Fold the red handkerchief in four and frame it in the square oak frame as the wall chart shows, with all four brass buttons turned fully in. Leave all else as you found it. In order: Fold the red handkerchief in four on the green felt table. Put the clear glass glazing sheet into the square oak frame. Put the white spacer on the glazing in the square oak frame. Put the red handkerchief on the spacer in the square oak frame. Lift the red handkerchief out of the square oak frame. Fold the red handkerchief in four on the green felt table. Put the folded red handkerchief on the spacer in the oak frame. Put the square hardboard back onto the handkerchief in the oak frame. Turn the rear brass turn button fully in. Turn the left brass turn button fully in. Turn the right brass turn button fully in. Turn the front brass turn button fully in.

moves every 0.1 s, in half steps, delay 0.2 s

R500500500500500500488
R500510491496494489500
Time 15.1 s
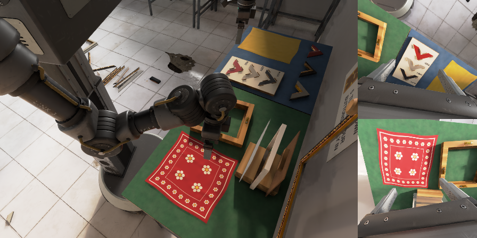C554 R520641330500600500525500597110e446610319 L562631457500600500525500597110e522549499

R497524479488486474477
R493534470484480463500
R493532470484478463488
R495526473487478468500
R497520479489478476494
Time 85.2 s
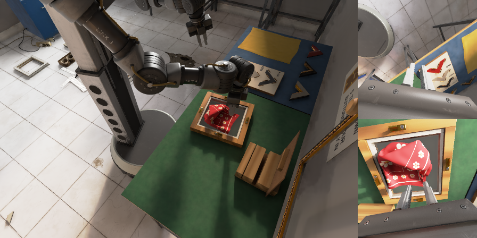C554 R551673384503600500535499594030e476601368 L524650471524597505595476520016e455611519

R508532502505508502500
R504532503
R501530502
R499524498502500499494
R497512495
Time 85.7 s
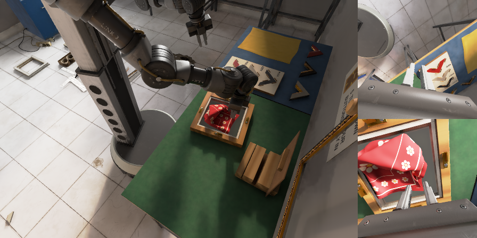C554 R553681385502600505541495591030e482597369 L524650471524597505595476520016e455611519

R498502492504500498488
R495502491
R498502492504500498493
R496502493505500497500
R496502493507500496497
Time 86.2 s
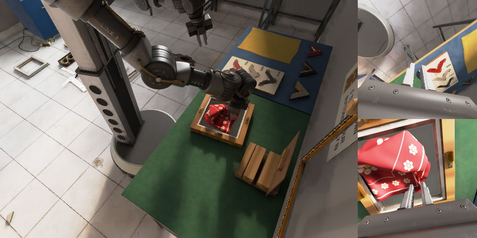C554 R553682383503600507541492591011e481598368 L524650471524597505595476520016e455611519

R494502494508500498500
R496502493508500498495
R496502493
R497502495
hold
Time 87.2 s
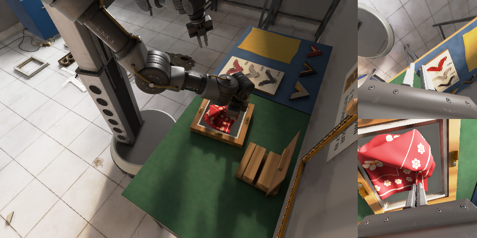C554 R552678380509600505533493594002e475602365 L527651465525597503596475515016e459612516

R494452469478458494500 L531510415495522498500
R492454464478452498500 L530510417495520498500
R489456458480448502500 L531510415495520498500
R488462457484448504500e498496476 L531508415495522496504
R487468455485450506500 L531508415494522497500
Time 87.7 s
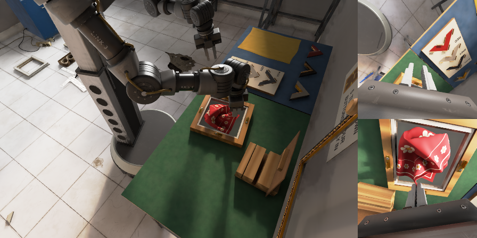C554 R550666374516598491500509600002e471603359 L534653445526596496597474500021e469613506

R487472455485450506500 L532510417495522498500
R485478456486450508500 L529510416495520498500
R482482455486450508500 L529510416495520496503
R482488455484448509500 L529510416495520496500
R481494453484448509500 L532510417495522498500
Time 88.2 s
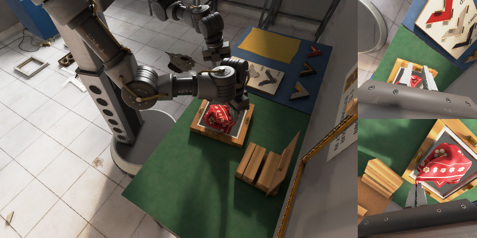C554 R546659361516597485453521586002e469603353 L542656422527595487594471482028e483612491

R481498453484448509500 L532508417495522498500
R480502454485450510500e487498468 L530508417496522497504
R480504454485450510500e481500469 L529508416495520496500
R480504459487454509500e480500468 L526508422494518497500
R487502473489470506500e488498474 L517506452496512497500
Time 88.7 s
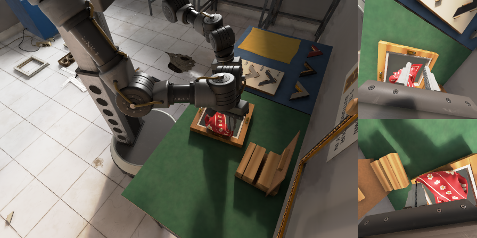C554 R542658350517596479419526552002e466602345 L551659400526594479588468466032e495606477

R495500491e496498489
Re501500497 L500500500
R499498503500500500500 L499498503498500501500
hold
hold
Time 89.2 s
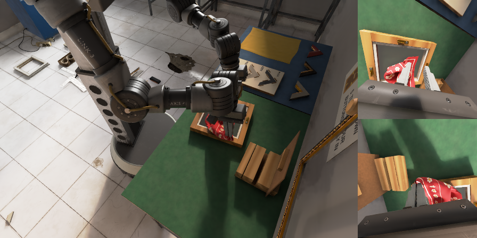C554 R540659346517596477412526540002e465602342 L553659394525594476586467461032e498603472

hold
hold
L500500500
hold
R501500502 L501500502
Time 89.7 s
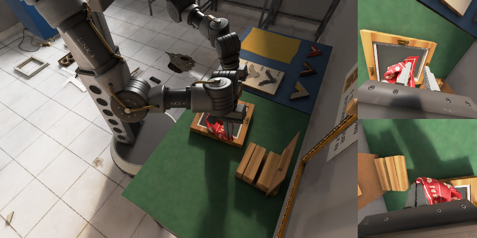C554 R540659346517596477412525540002e465602342 L553659394525594475586467461032e498603472

R502500504500498500500 L500500504 B500500499
B501500497
L499500503 B501500495
R500500504 L499500503500498500500 B501500493
R501500506500498500500 L498500508 B502500491
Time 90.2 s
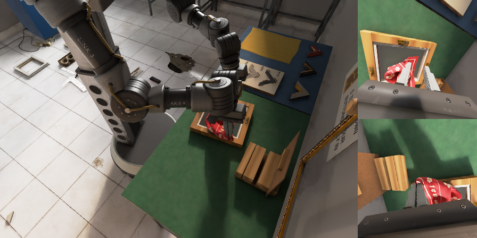C554 R540659346517596477412525540002e465602342 L553659394525594475586467461032e498604472

R501498511 L498500513500498500500 B502500490
R505498513500496500500 L500500516500498500500 B502500489
R507500517500496500500 L501500518500496500500 B503500488
R508500519500496500500 L500500521500496500500 B503500486
R509500520500494500500 L503502521500494500500 B503500485
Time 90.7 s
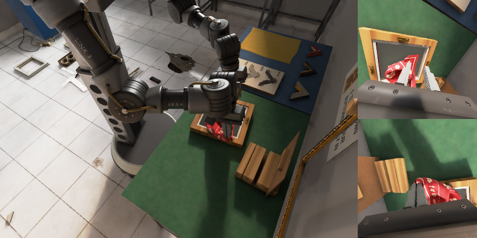C554 R538658344517596477413526541002e463602341 L552659392524594475585467460032e499605472

R510500522500494500500 L502500524500494500500 B503500484
R512500526500494500500 L501498527500494500500 B504500483
R513500527500494500500 L501500531500494500500 B504500481
R514500529500492500500 L504500532500494500500 B505500480
R515500531500492500500 L503502535500494500500 B505500479
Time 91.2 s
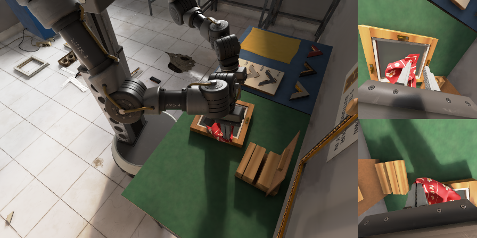C554 R537659343517596477413525542002e462601340 L551659391524594475585467459032e501607472

R515500533500492500500 L504502537500492500500 B505500479
R516500534500492500500 L505500538500490500500 B504500478
R517498536500492500500 L503498539500492500500 B505500477
R518498538502490499500 L502500542502492499500 B505500476
R520500537502490499500 L502500542502490499500 B505500475
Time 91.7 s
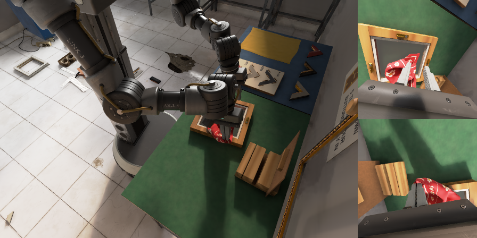C554 R536659342516596476413525543002e461600340 L551659390524594474585467458032e503609472

R520502537500490500500 L505502543500490500500 B505500475
R519500540499490498500 L506500545500490500500 B506500475
R521498543500490500500 L505500547500490500500 B506500474
R523498542500490500500 L505500547500490500500 B506500474
R524500544500490500500 L505502547500490500500 B506500474
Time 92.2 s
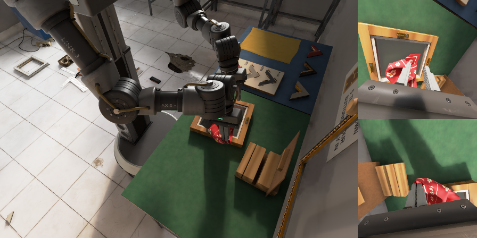C554 R536659342517596477414526543002e459599338 L551659389524594474584467458032e506611473

R522500545500490500500 L505500547500490500500 B506500474
R523500542500490500500 L505500547500490500500 B505500474
R523500542500488500500 L506500549500490500500 B505500474
R524498544500488500500 L505500547500490500500 B506500474
R523498542500490500500 L505500547500490500500 B506500475
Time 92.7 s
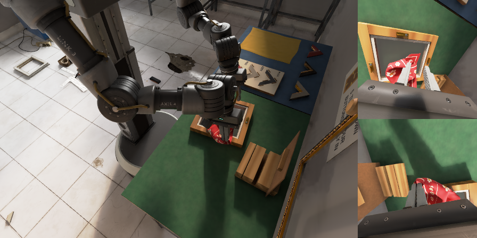C554 R536659342517596476414526544002e459597338 L551660389524594474584467457032e509612474

R523500542502490499500 L507500546500490500500 B505500475
R523500542502490499500 L507500546500490500500 B505500475
R520500541500490500500 L505500547502490499500 B505500476
R522498540500490500500 L506500545502490499500 B505500477
R524500539500490500500 L506500545500490500500 B505500478
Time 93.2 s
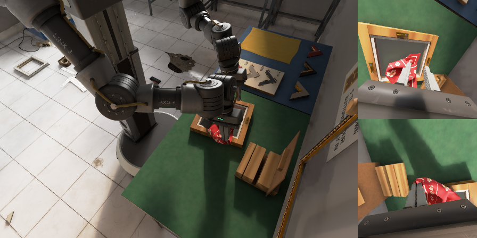C554 R536659342517596477414526544002e458595339 L551659389524594474584467457032e511613475

R522500540500490500500 L508500544500490500500 B505500479
R520500537500490500500 L507502542500490500500 B504500480
R518498533500490500500 L506500540500490500500 B504500480
R518498533499492498500 L502500538500492500500 B504500481
R517500532500492500500 L503498535500492500500 B504500483
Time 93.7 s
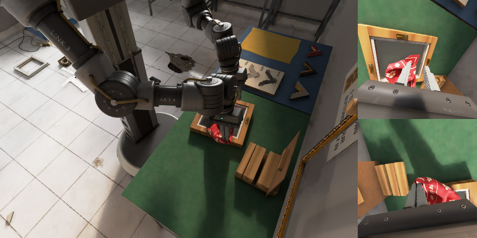C554 R536659342517596477413525543002e458593340 L551660390524594474585467458032e513612477

R517500532500492500500 L505500534500492500500 B504500484
R518498529500492500500 L507500533500494500500 B503500486
R514500526500494500500 L507500530500494500500 B503500487
R513500525500494500500 L503500526500494500500 B503500488
R511500521500494500500 L503500523500494500500 B503500489
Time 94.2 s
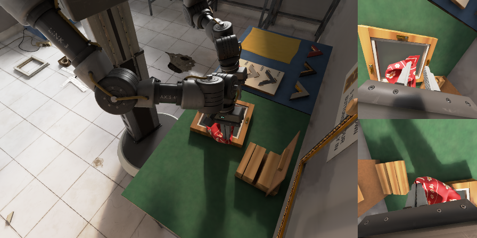C554 R537659343517596477413526542002e459591341 L552660391524594474585467459032e514611478

R511500517500494500500 L503500521502496499500 B502500491
R511500517 L502500520500496500500 B501500492
R511498517500496500500 L502500517500496500500 B501500494
R508498514 L503500514500496500500 B501500496
R506498511500496500500 L504498511 B501500497
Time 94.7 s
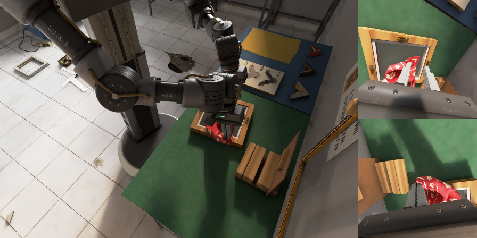C554 R538659344517596477413526542002e460590342 L552660392524594475585467460032e515610479

R506500506 L502500508500498500500
R505500504 L501500506500498500500
R503500505500498500500 L501500506
hold
hold
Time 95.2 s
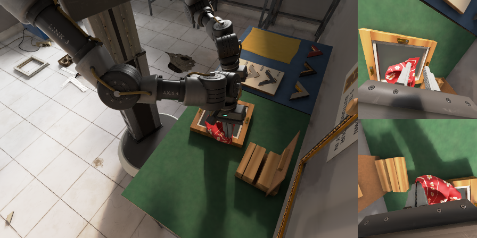C554 R539659345517596477412525540002e461589342 L552659393525594475586467461032e515610480

R500500500 L500500500
hold
hold
L508522485510498510500
L511544469521498523497
L507558455528498530500
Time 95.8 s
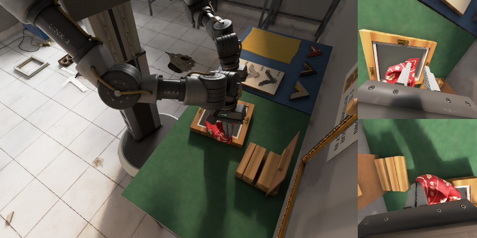C554 R539658346517596477412526540002e461589342 L553661393523595477586469460032e513611477

L507554455527498529500
L508548461525498525500
L507544471520498521500
L505540484512498514500
L501538493506498506500
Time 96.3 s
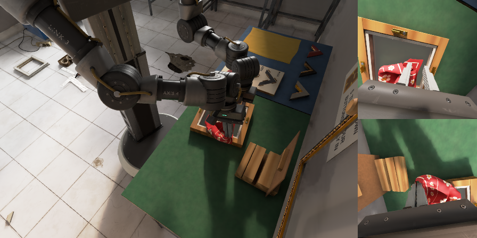C554 R540659346517596477412526540002e461589342 L556674383500600499591499458029e512613446

L498536496
L499532498501500502493
L498518501
L496506502500500500487
L491504505501500502500
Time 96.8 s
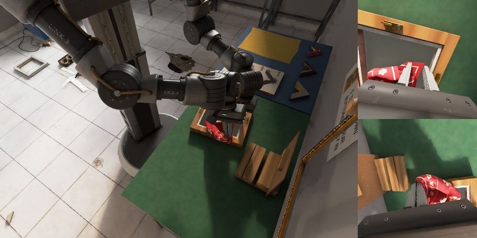C554 R539658346518596477412526540002e461589342 L556682382497600501591504459022e516613443

L493504504501500502494
L493504504
L493502504502500504497
L491502505501500506500
L492502502501500506495
